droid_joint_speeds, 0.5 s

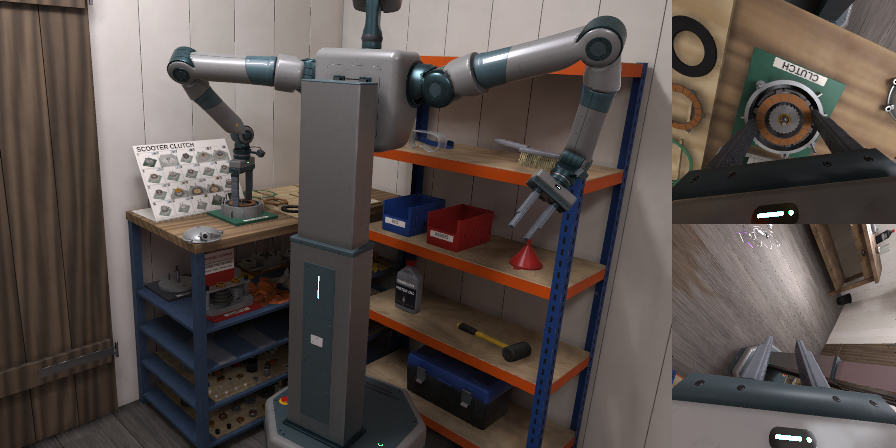R joints 10 112 -76 124 -71 62 -34, 16 -530 1044, -64 30 -71, -31 74 60, 42. L joints 79 125 -134 130 -126 47 -56, 74 562 926, 0 0 -100, -96 -29 0, 101. Torso joints 893. Base. Camera -1505 -943 1470, 80 54 -28, 57 -82 4

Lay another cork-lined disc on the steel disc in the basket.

[0.00, 0.00, 0.00, 0.00, 0.00, 0.00, 0.00, 0.67, -0.03, 0.03, 0.07, 0.04, 0.03, 0.03, -0.02, 0.09, 0.001, 0.000, 0.000, 0.000]
